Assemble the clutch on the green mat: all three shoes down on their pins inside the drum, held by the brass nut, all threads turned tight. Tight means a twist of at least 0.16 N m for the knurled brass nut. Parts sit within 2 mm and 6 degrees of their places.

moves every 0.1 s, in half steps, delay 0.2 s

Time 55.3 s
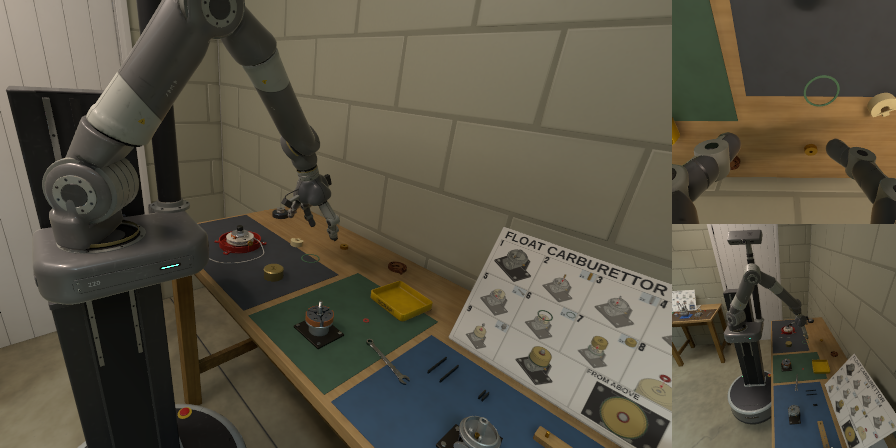C521 R487597517524594524431499572085t500444676i530625657m500553678r470623659e442465429

R498500499 B449497570
B453497566
B458497558
B465498547
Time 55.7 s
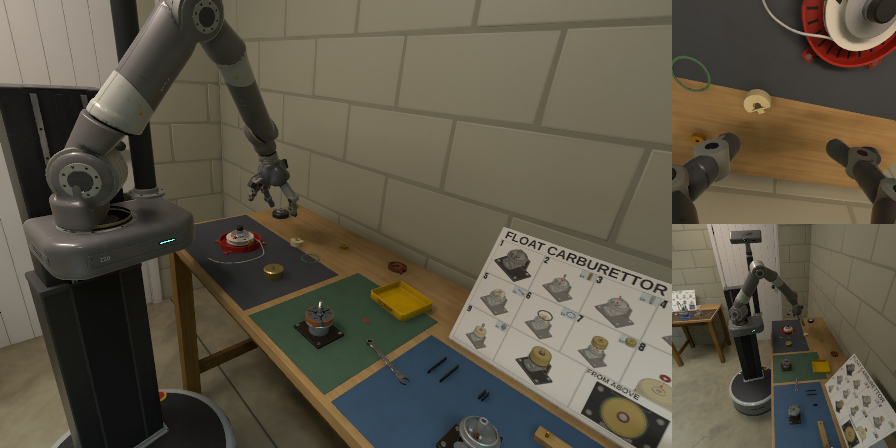C521 R449597552518594528417499556085t500444676i530625657m500553678r470623659e423465457

R503498497 B474499534
B485499521
R507500495 B494499509
hold
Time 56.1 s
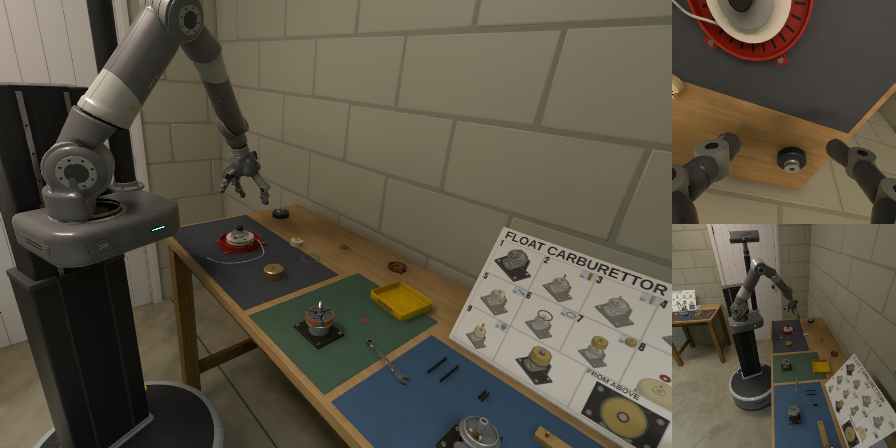C521 R430596565516594530413499548085t500444676i530625657m500553678r470623659e411465470

R503500497
hold
hold
hold
